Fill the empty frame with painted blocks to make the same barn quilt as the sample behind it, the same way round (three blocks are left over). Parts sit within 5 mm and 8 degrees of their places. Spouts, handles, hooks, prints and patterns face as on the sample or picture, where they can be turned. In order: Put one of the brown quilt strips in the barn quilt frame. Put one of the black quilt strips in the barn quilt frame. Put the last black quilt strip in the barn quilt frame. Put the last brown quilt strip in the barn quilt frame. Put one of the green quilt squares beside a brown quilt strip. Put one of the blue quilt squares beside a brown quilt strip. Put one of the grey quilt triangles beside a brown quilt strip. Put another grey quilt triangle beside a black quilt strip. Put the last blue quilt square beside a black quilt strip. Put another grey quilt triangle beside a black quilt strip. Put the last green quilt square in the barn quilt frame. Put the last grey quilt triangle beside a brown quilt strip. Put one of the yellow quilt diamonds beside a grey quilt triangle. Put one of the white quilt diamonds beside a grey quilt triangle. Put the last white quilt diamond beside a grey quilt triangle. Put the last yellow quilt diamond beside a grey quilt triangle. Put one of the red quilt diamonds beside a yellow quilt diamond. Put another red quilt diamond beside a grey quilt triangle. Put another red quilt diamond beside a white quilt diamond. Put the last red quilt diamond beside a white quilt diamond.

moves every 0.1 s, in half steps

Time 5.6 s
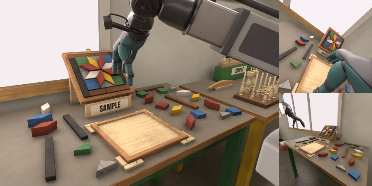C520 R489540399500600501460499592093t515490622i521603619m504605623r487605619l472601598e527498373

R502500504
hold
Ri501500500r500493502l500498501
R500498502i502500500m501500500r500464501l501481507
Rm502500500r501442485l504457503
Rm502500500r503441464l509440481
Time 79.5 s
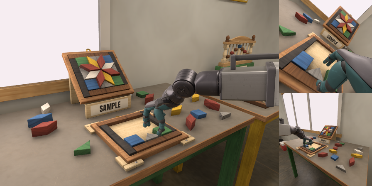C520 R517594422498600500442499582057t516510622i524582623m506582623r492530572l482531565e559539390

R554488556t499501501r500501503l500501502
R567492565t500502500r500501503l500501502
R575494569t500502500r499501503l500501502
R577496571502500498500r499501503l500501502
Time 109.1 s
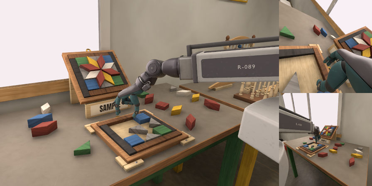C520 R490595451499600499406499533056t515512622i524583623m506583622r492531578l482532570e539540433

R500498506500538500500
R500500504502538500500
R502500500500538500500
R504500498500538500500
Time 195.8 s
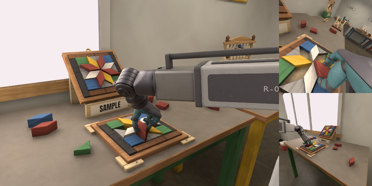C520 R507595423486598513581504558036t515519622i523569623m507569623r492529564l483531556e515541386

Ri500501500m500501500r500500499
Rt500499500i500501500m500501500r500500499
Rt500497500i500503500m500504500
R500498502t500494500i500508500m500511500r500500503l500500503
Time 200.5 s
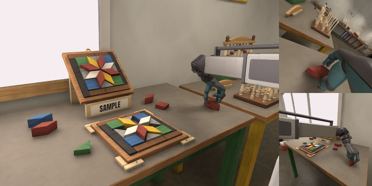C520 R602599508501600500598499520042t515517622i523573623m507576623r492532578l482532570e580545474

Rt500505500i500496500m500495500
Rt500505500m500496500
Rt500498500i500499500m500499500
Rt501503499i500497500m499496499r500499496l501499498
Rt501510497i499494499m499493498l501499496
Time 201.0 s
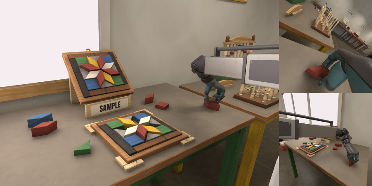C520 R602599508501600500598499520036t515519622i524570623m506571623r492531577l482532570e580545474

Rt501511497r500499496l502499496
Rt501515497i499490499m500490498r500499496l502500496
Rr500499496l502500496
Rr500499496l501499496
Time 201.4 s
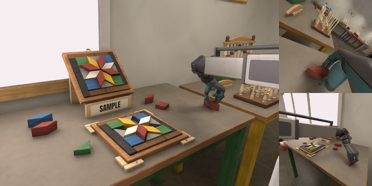C520 R602599508501600500598499520033t515520622i523568623m506568623r492530573l483531564e580545474

R500498502i500492498r500499496l501499496
R498480498500498500500t500513497i500494499m500493498r500499496l500499496
R492462492500496500500t500511498m500494498r500499496
R473462477500490500500i499495499r500499496l500500498
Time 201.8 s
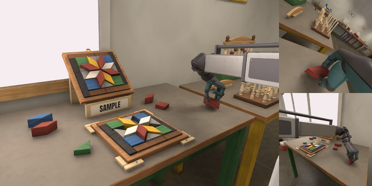C520 R601595507501600500598499522034t515520622i524568623m507568623r492529568l483530559e580541473

R452472462500482500500m499494498r500500496l500501499
R436480447500472500500t500510498m499495498l500501499
R423484437500468500500t500512497r500500497
R417486432500466500500t501514497i499494499m500494498r500500497
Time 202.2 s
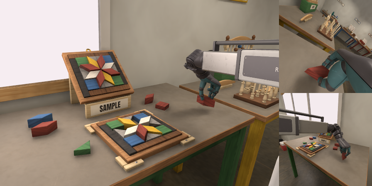C520 R588590496501600501592499540034t515519622i523568623m506568623r492528565l483531557e571537457

R415486432500466502500t501516496i499493498m500492497
R417488432500466502500
R417488432498464500500
R417490432498464500500
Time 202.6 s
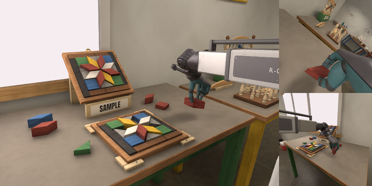C520 R569587481501600501578498562033t515520622i523568623m506568623r492528564l483531557e560534438

R415492432500466502500
R415492432500466502500
R415494432498464500500
R415494434498464502500
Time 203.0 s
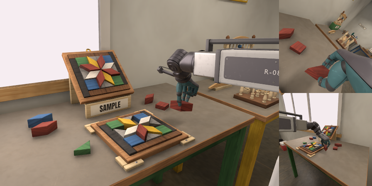C520 R550585465501600501559498581033t515520622i523568623m506568623r492528564l483531557e550533419

R417496434500466502500
R417496432500466502500
R417498434498466502500
R419500437498466502500
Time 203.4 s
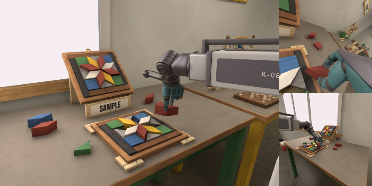C520 R531584450500600502536498593033t515520622i523568623m506568623r492528564l483531557e542532404

R425500441498468500500
R440502453498474500500
R456502466498482502500
R477502485500490502500
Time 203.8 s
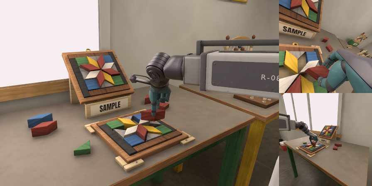C520 R518585439501600502517498599033t515520622i523568623m506568623r492528564l483531557e536532394

R494500498
R502500502498500502500
hold
hold
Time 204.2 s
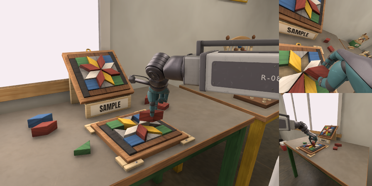C520 R517585438500600501515499599033t515520622i523568623m506568623r492528564l483531557e536532394

hold
hold
R502500504
hold
R502500504
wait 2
R502508504500500498500
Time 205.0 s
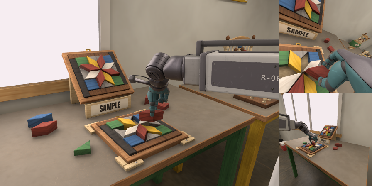C520 R517585439500600501515499599033t515520622i523568623m506568623r492528564l483531557e536532394

R502516506498502496500
R500524506498502496500
R500528504
R500528502
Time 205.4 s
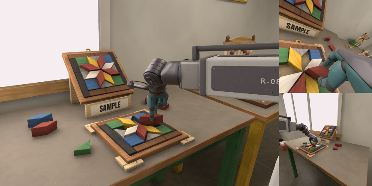C520 R517590439502600501516499599033t515520622i523568623m506568623r492528564l483531557e534536395

R502528502
R502526502
R502520502
R502510502
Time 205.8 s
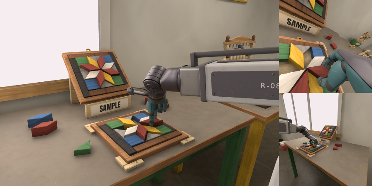C520 R517596439502600500516499599033t515520622i523568623m506568623r492528564l483531557e534540395

hold
hold
R500488504
R500472502
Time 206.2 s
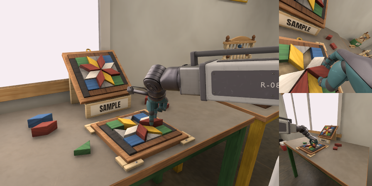C520 R517594439502600501516499599033t515520622i523568623m506568623r492528564l483531557e534540395

R502458502
R502450502
R502456502
R500468502
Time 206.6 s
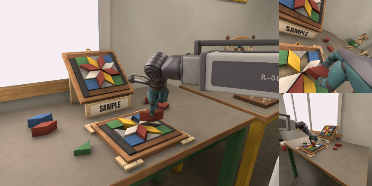C520 R517584439502600500516499599033t515520622i523568623m506568623r492528564l483531557e535532395

R500484504
hold
R502498502
hold
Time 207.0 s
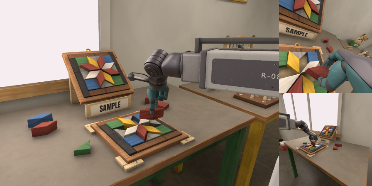C520 R517583439502600500516499599033t515520622i523568623m506568623r492528564l483531557e535530395

hold
hold
R502510504488496509500
R502520504479492517500
R502530504485494513500
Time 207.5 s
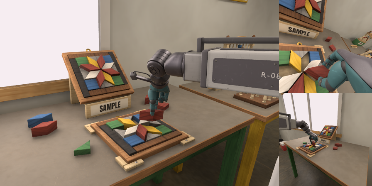C520 R517585439496600493513508599033t515520622i523568623m506568623r492528564l483531557e538530398

R502536502494498504500
R500532502
R502524502
R500522502
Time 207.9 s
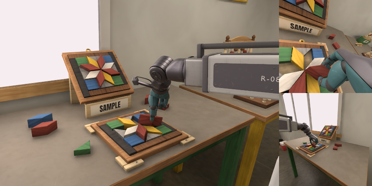C520 R517591439494599490512511599033t515521621i523569623m506569623r492528564l483531557e538535399

R500522500
R500520500
R502516500
R502512500
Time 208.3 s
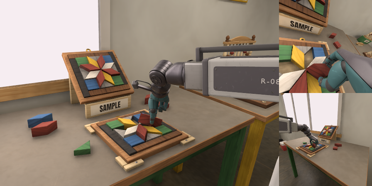C520 R517594439494599490512511599034t514520621i523570623m506570623r492528564l483531557e538537400

R500508500t502514497i499490499m500490497
hold
hold
R500498500
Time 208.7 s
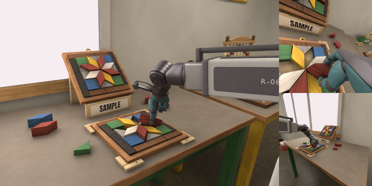C520 R517595439494599490512511599035t514520621i523570623m507570623r492528564l483531557e538538400

R500488500
R500474500
R502464502t502516496i499493498
R502468502
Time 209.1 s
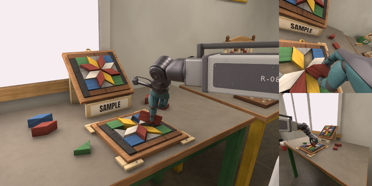C520 R517590439494599490512511599034t515519622i523568623m507568623r492528564l483531557e538534399

R500476502
R500488502
hold
hold
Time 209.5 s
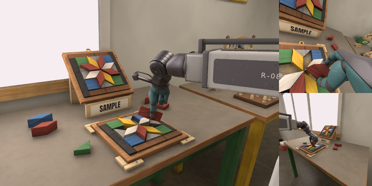C520 R517586439494599490512510599034t515519622i523568623m507568623r492528564l483531557e538531399

R502504502502488504500
R504508504506478510500
R506508504507476512500
R504510502506476510500
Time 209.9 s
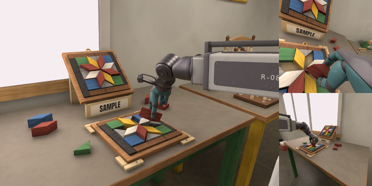C520 R517588439490599493499507600034t515519622i523568623m507568623r492528564l483531557e544533398

R502522502504484506500
R502532502
R502528502
R502518502
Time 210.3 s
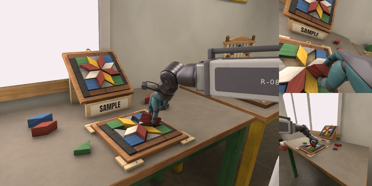C520 R517593439489599494491505599034t515519622i523568623m507568623r492528564l483531557e546538397

R502512502
R500510502
R500508502
Rt500515497i500492499
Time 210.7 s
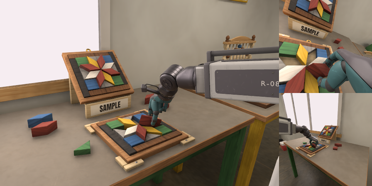C520 R517595439488599494492505599034t516519621i523568623m507568623r492528564l483531557e546539398

hold
hold
R502494502
R502484502t499516497
R500474502
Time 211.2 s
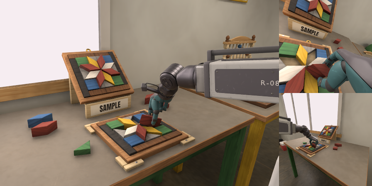C520 R517594439489599494492505600034t515519622i524568623m507568623r492528564l483531557e546538397

R500468504
R502466510
R503468522502502498500t502517496i499494499
R504480540504504494500
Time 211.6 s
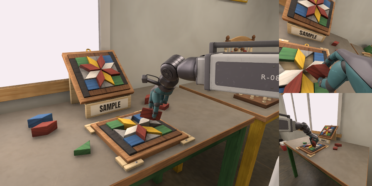C520 R517586441489599494492505600034t514519622i524567623m507568623r492528564l483531557e546532399

R507494558508506492500
R517504571510506490500
R531510579511508485500
R547514574515510483500
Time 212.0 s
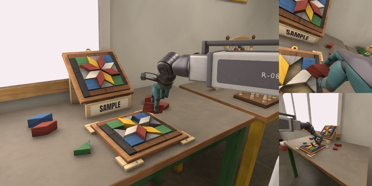C520 R521587456497600501497499600034t515519622i524568623m507568623r492528564l483531557e544534409

R563516561515510481500
R574522543515510481500
R581532524513510483500
R578536509511508485500
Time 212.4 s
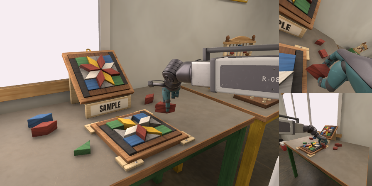C520 R537592466511599511504488599034t515519622i524568623m507568623r492528564l483531557e549540413

R570538499509508488500
R552534494506506490500
R538528494504504494500
R520516499
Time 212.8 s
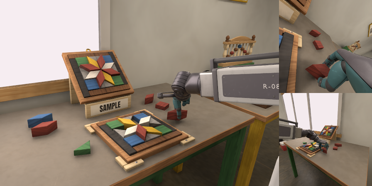C520 R548598465518597515507483598034t515519622i524568623m507568623r492528564l483531557e556547410

R506504502500500498500
hold
hold
hold
Rt503517496
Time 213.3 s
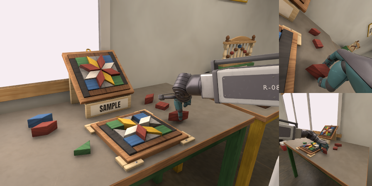C520 R550599465519597516507483598034t515519622i524568623m507568623r492528564l483531557e556548410

R500500500
hold
hold
hold
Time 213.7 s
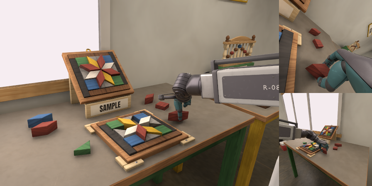C520 R550599465519597516507483598034t516519622i524568623m507567623r492528564l483531557e556548410

R500508502
R500514502498500500500
R500514502
R502508502
